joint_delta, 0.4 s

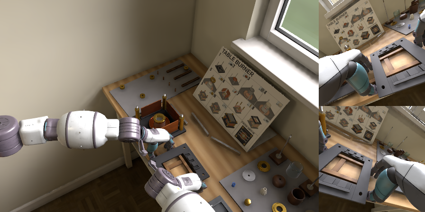R joints 87 83 -81 126 37 -84 110, 577 -492 23, 6 1 -100, 53 -85 2, 58, tips 19 19 153, 33 97 155, 9 97 155. L joints 102 0 -90 75 55 -53 41, 741 -353 23, -1 -6 -100, -72 69 -3, 58, tips 19 -19 154, 29 -97 155, 6 -97 155. Torso joints 452. Base. Camera 72 -492 1100, 65 14 -75, 21 -98 0

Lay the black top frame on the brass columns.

R511504516511517484487501t505499501i502500500m500500500 L510501510515506485503501t505501500i502500501m500500499 B500500500
